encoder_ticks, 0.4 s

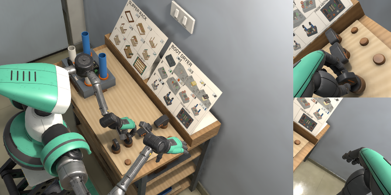R joints 57 105 -21 115 100 -74 20, 431 -412 1105, 0 0 -100, 100 0 0, 96, tips 15 -12 123, 21 106 124, 4 106 125, -13 107 122, -28 104 102. L joints 99 7 -100 109 50 -90 106, 416 -111 856, 0 0 -100, -100 0 0, 17, tips 15 -29 125, 23 -61 125, 6 -61 126, -10 -40 66, -22 -39 59. Torso joints 202. Base. Camera -104 -943 2378, 38 51 -77, 84 -54 5
2699,3246,1808,3358,3180,1201,2272,96,15,-12,123,21,106,124,4,106,125,-13,107,122,-28,104,102,3178,2124,908,3289,2616,1023,3252,17,15,-29,125,23,-61,125,6,-61,126,-10,-40,66,-22,-39,59,202,0,0,2048

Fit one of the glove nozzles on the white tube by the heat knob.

2699,3246,1808,3358,3180,1201,2272,96,15,-12,123,21,106,124,4,106,125,-13,107,122,-28,104,102,3175,2124,905,3287,2612,1025,3253,0,15,-36,123,24,-57,125,7,-55,124,-10,-40,66,-21,-39,60,202,0,0,2048
